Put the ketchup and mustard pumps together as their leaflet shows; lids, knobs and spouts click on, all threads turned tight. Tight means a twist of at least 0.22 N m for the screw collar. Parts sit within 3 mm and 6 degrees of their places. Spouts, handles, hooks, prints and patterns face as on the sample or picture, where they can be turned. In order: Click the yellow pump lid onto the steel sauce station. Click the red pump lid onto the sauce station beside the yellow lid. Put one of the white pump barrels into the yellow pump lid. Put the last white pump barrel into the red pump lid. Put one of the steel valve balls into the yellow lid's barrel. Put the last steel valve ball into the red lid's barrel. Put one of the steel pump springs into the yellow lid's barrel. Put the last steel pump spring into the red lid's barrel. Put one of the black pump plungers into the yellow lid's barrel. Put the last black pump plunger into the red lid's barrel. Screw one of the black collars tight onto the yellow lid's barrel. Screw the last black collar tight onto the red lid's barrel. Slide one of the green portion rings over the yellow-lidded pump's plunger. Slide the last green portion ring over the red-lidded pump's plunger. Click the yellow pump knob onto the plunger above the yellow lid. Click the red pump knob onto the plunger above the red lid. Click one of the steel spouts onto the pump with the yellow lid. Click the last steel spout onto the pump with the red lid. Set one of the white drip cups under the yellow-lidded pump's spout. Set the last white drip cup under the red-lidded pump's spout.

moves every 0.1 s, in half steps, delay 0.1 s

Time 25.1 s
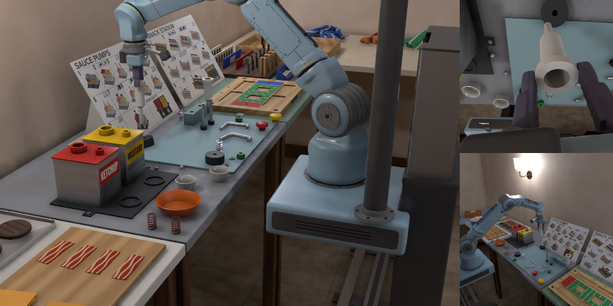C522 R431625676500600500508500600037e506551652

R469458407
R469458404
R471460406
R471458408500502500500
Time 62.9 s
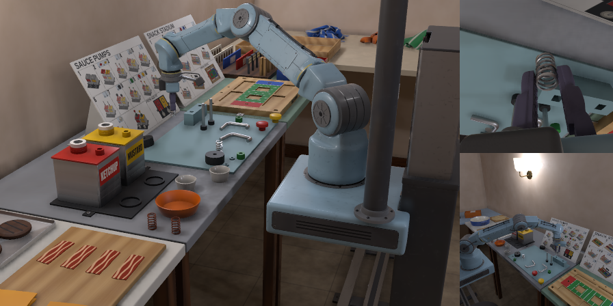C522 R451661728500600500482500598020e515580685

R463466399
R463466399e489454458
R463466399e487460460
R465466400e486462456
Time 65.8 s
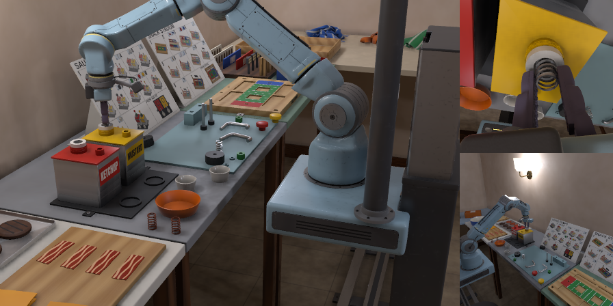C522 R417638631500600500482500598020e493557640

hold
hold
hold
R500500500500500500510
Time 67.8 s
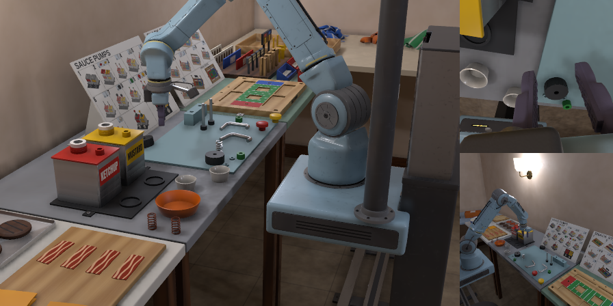C522 R454645649500600500496500600036e516542648

R588524545500510500500
R588524545500510500500
R588524548500510500500
R585524545500508500500
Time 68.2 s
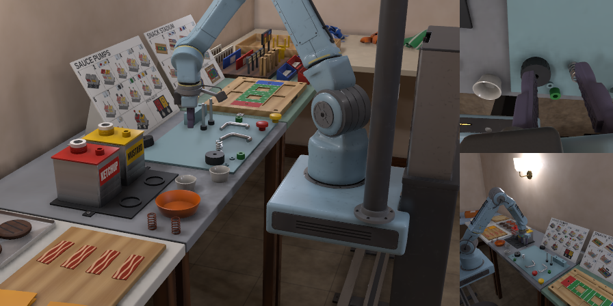C522 R474651659500600500503500600036e526538652

R580524543500508500500
R569524536
R541524523501502498500
R519524511
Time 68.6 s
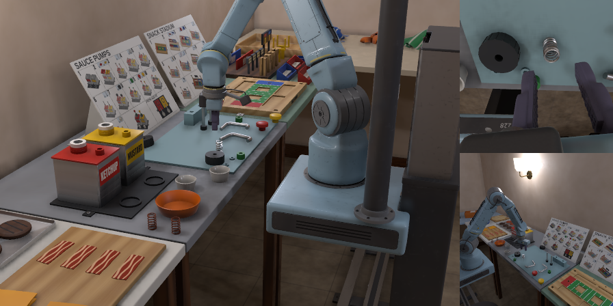C522 R488655667499600500508500600036e534537656

R506514502
R503504500
hold
hold
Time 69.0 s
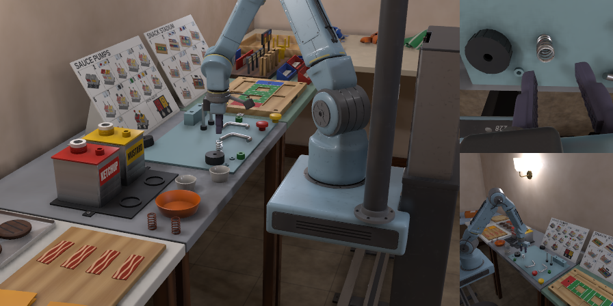C522 R491658668500600501508499600036e534538657

R500514500
R498528499
R497540500497500500500
R497544500
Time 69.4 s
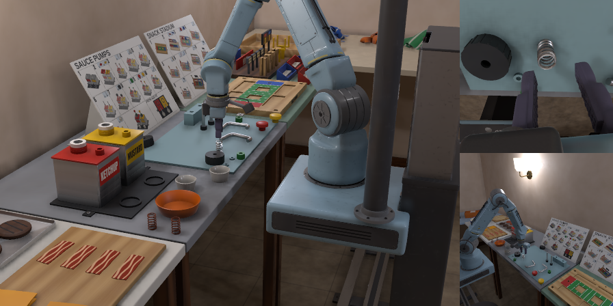C522 R490662668500600500508500600036e531539658

R500538503
R499524502
R502512501
hold
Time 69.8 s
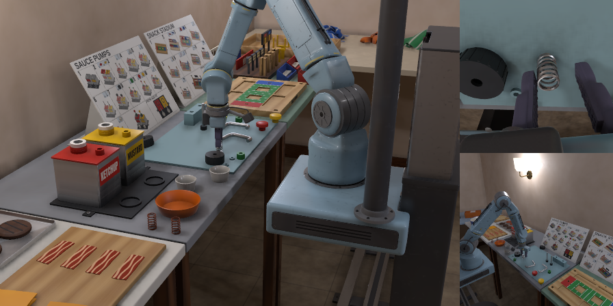C522 R490669668500600499508501600036e526544662

hold
R500500500500502500464
hold
hold
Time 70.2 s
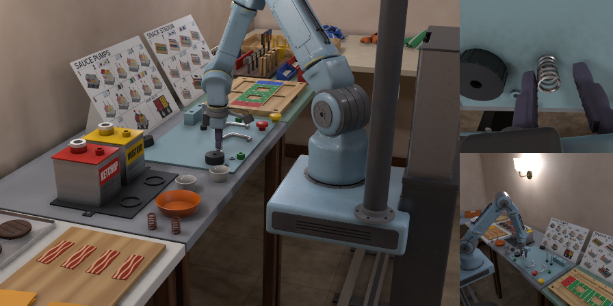C522 R490670668500600499509501600030e526544662

hold
hold
hold
R500496500
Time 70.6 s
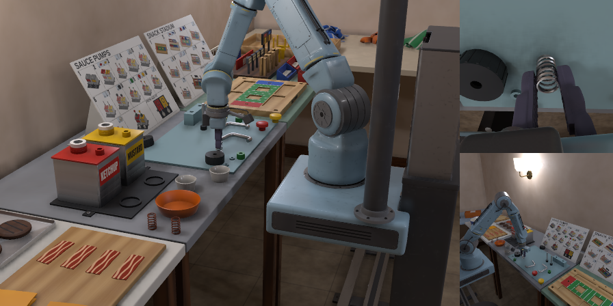C522 R490670668500600499509501600020e526544662

R500480500
R498460499
R494440495e540470484
R488430490e541466477
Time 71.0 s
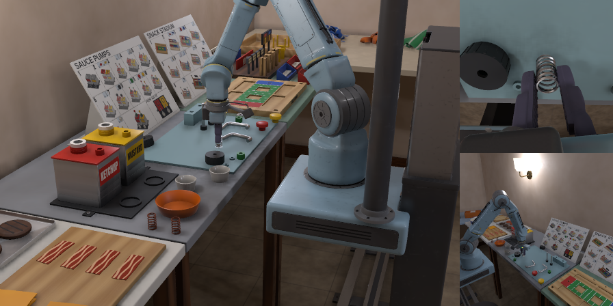C522 R490664668500600499509501600020e529542660

R480432483e532470469
R472436478e520474467
R464446471e508480470
R459452467
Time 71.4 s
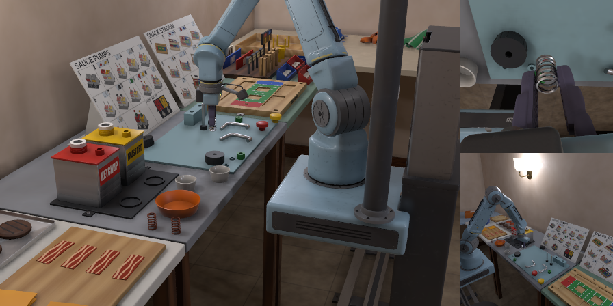C522 R485649664500600500509500600020e536535654

R453460462
R445464457
R437470451
R431476448
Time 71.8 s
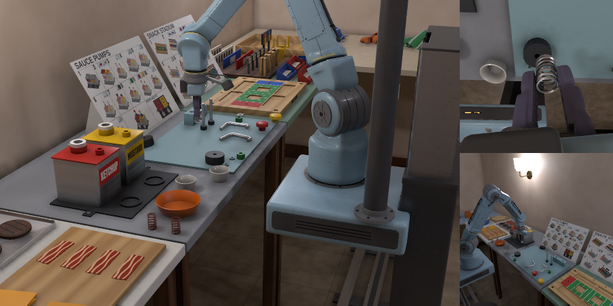C522 R474640655500600500509501600020e534532648

R424480442
R416482435
R413486430
R413486432
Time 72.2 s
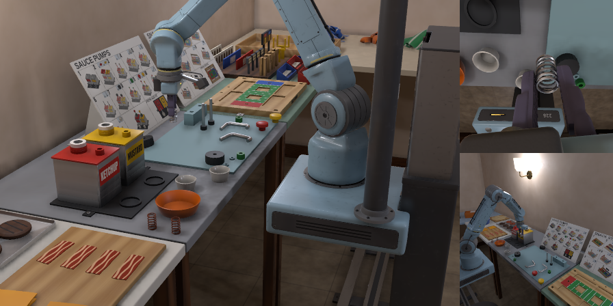C522 R457636642500600499509500600020e524535643

R413486432e441530483
R413486432
R413486432
R413486432
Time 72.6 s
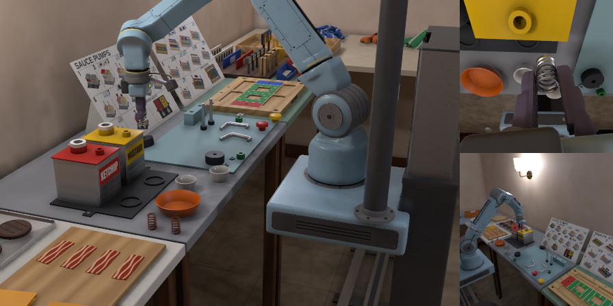C522 R439633627500600499509501600020e511541639

R413486432
R413486430
R413484430
R417486434
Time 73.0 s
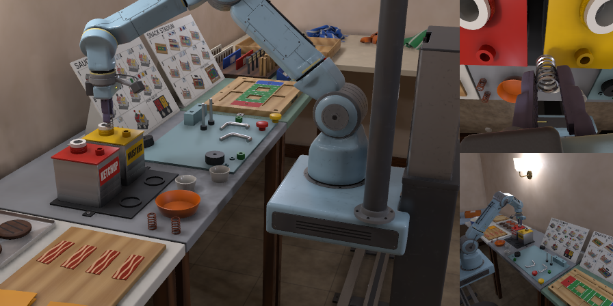C522 R420630612501600500509500600020e497550630

R428492443
R445500457499502502500
R467510474
R487520491
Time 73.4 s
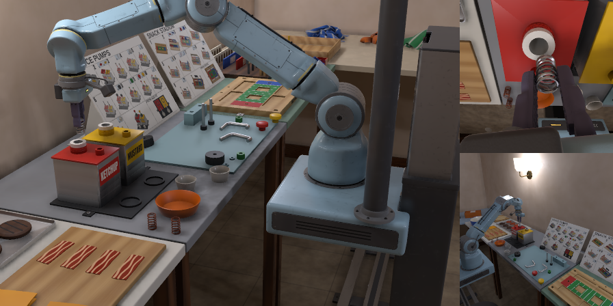C522 R406629601500600499509501600020e485561620

R496514499
R500506500
hold
hold
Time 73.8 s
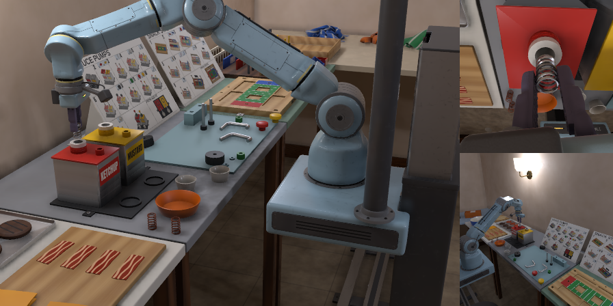C522 R405632600500600499510501600020e483563619

R500510500
R500522500
R500528500
R500526500
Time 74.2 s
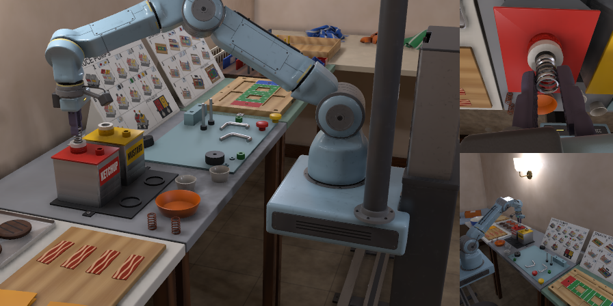C522 R405635600500600499509501600020e483564619

R500524500e495510509
R500520500e495510509
R499512502
hold
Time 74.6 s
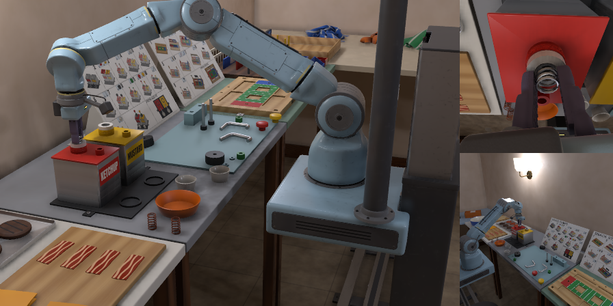C522 R405639600500600499510501600020e481566621

hold
hold
R500500500500500500510
hold
hold
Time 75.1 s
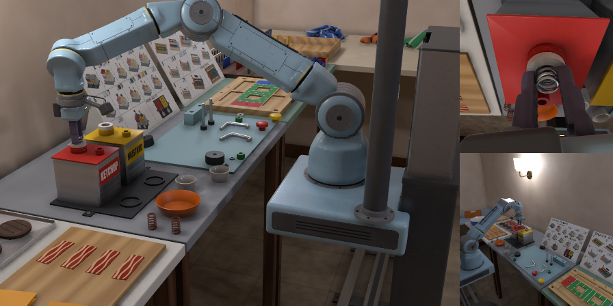C522 R405640600500600499510501600020e481566621

hold
R501496498
R501484496
R504470495
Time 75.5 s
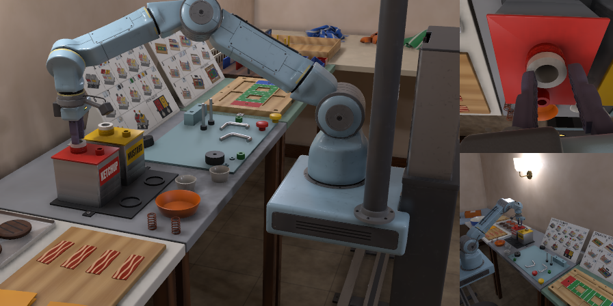C522 R405639600500600499510501600030e481566621

R511466509
R520470528
R532484552
R543500569
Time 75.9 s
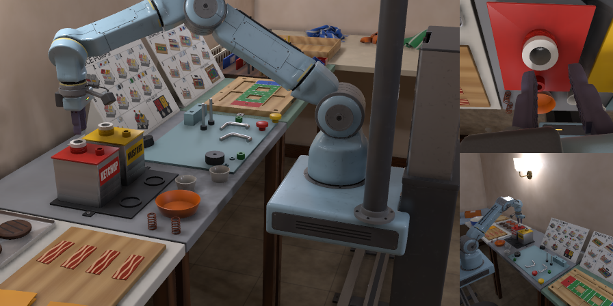C522 R407633602500600499510501600030e485562622

R553508583
R556510588501500498495
R556512591e545472558
R553514591
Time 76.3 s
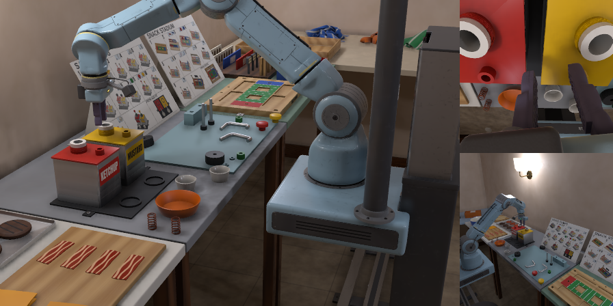C522 R418634619500600499510501600028e493554632

R553512591
R556512591
R556512591
R555512593
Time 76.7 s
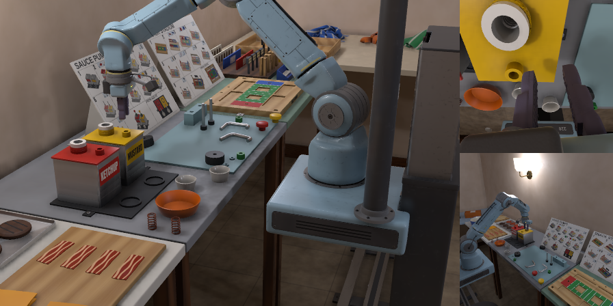C522 R429637639500600499510501600025e503549644

R553512591e544492546
R556512591e544496546
R556512591e543496542
R555512590e541498538
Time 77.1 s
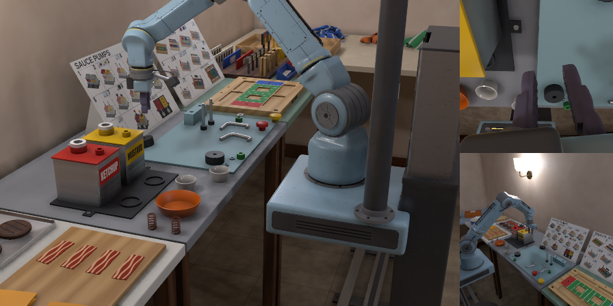C522 R441639659500600499510501600025e512547653

R556512591e540500540
R556512591e540504540
R555512593
R555512593
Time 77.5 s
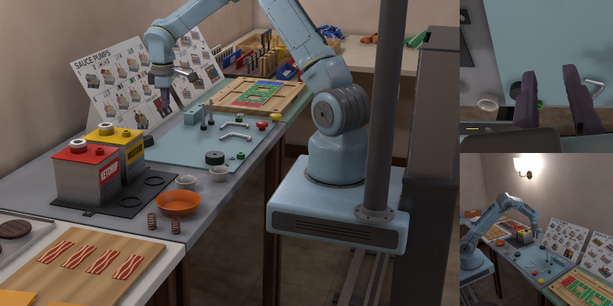C522 R453642679500600499510501600025e521547662

R555512590
R556512591
R555512590
R555512590
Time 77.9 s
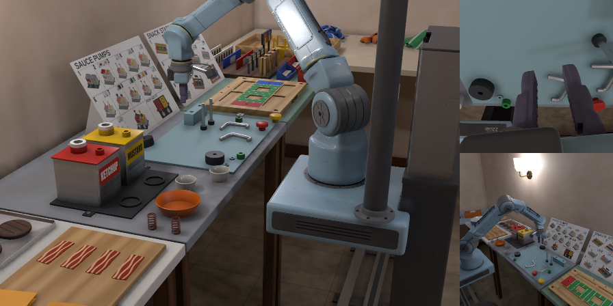C522 R465644699500600499510501600025e529550670

R550512583e533522539
R542514571e528522535
R527518545e516520524
R513520522
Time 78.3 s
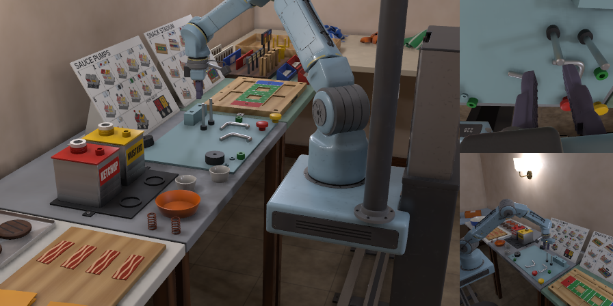C522 R475647717500600499510501600025e535554678

R503514505
hold
R500500500
hold
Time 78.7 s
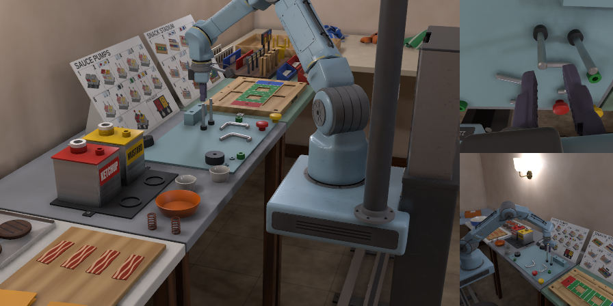C522 R477650719500600500510500600025e536557680

R500502500
R498512499
R497526500
R497540500500498500500
R499548502
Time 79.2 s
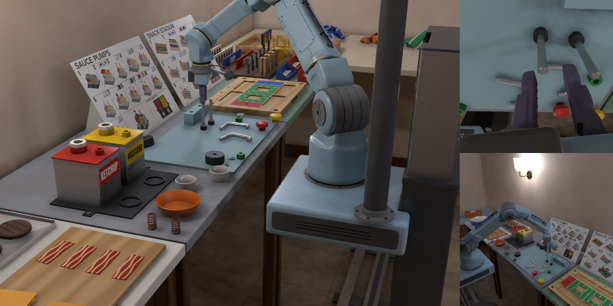C522 R477653720500600500510500600025e535558681

R500538503
R500526503
hold
R500504500
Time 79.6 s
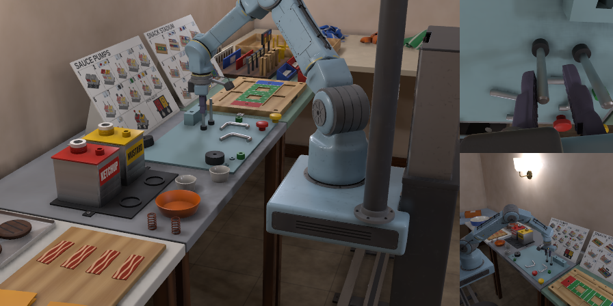C522 R477661720500600500509500600025e533562684

R500500500
R500500500500500500475
hold
hold
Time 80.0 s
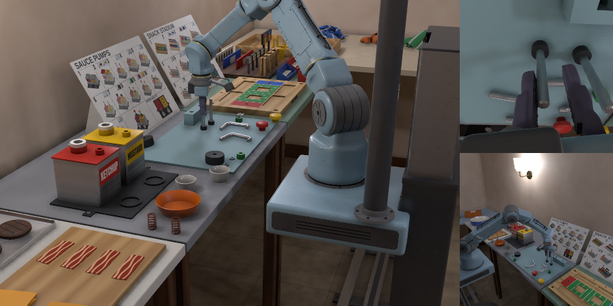C522 R477661720500600500509500600021e533562684

hold
hold
hold
hold
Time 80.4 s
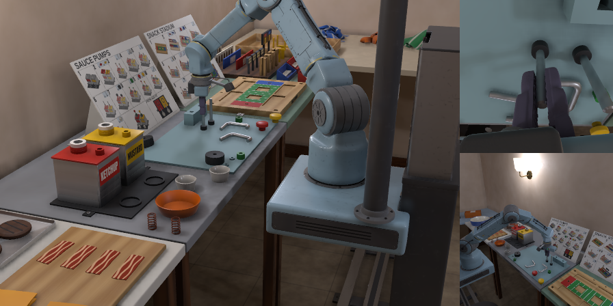C522 R477661720500600500509500600009e533562684

hold
R498492499
R495478493
R484464478
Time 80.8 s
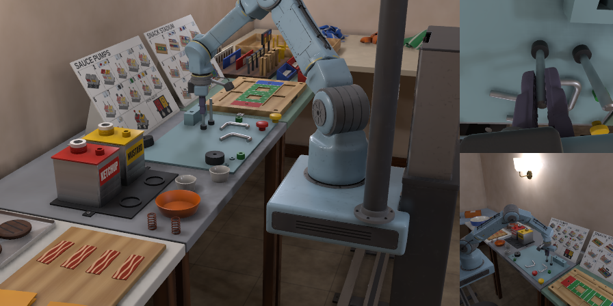C522 R477660720500600500509500600009e533562684

R467460453
R451462431
R445462420
R442464418e472474459
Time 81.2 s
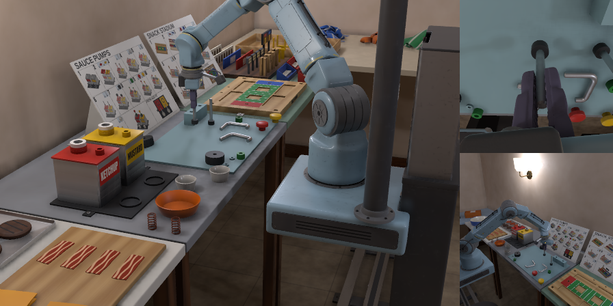C522 R469652708500600500509500600009e530556677

R440464416e470478461
R439462415500500500500e469478457
R440462414e467480456
R442464415e469484457
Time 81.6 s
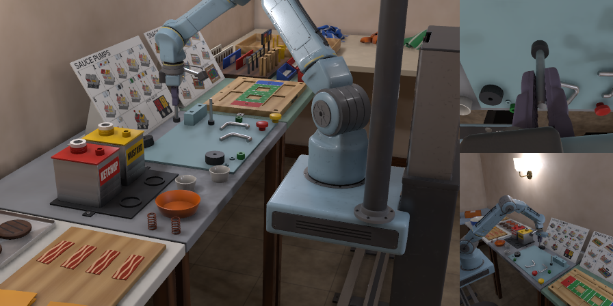C522 R456644690500600500509500600009e524551668

R442464415e467488458
R442462418
R440462416
R440464416
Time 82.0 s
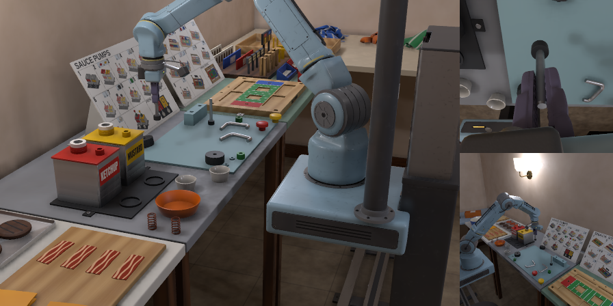C522 R444636672500600500509500600009e517548659

R440464416
R442464418
R442462415
R442464415
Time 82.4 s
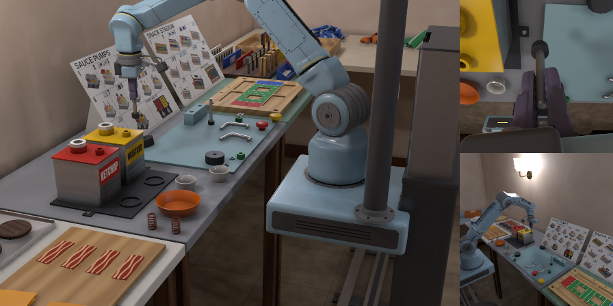C522 R431628654500600500509500600009e508547649

R440464416e460516460
R446470424
R459480441
R472496459
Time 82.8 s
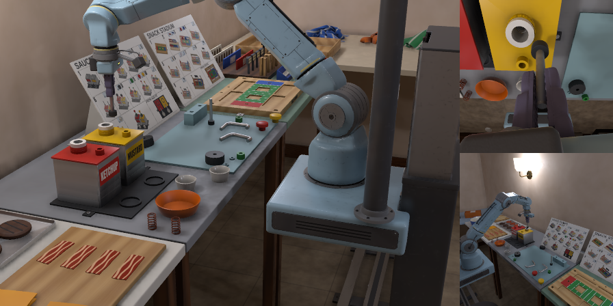C522 R419621636501600500509500600009e500550640

R486512483
R495516496
R500510500
hold
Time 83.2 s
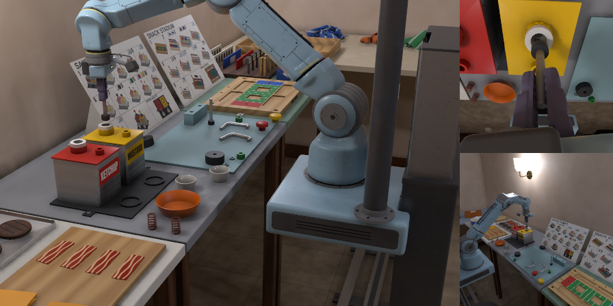C522 R416623633500600500509500600009e496553637

hold
hold
R500510500
R500522500
R500528500
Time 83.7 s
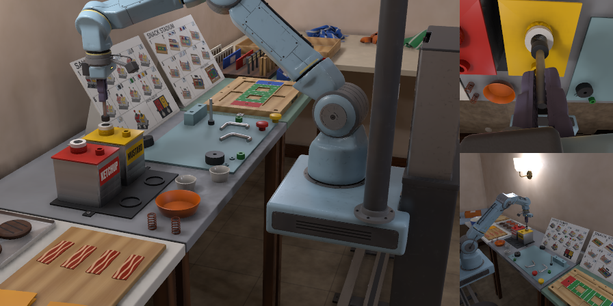C522 R416623632500600500509500600009e496553637

R500526500
R500528500
R500532500
R500530500
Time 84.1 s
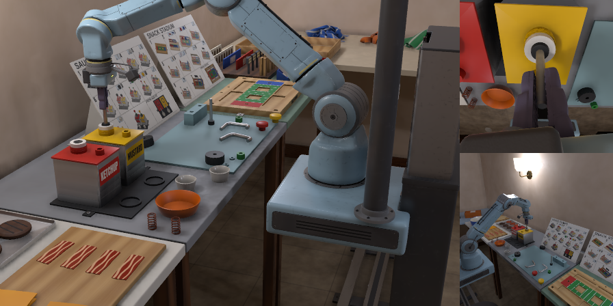C522 R416629632500600500509500600009e495554638

R500524500
R500516500
hold
hold
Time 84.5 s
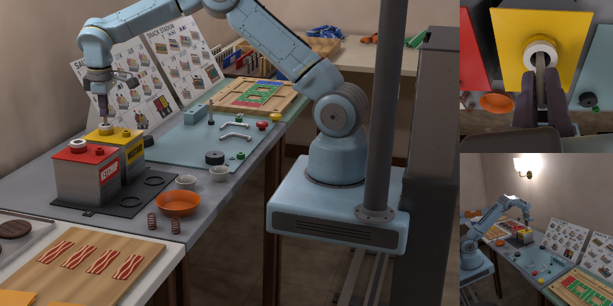C522 R416633632500600500509500600009e494556638

R500504500500498500510
R500498500
R500482497500500500500
R500460497
